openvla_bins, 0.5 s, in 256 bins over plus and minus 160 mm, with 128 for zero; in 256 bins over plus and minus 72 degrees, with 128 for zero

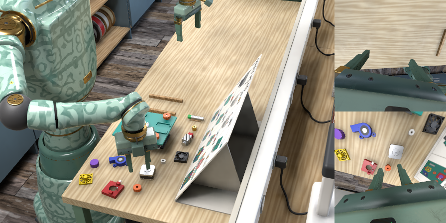R -81 157 1404, 5 79 62, 98 -16 12, 39. L 83 -307 1863, 7 79 61, -60 52 -61, 110. Base. Camera 1055, -6 -79 -61

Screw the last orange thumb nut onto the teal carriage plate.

124 157 128 126 98 104 98 128 128 128 128 128 128 255 128 128 128
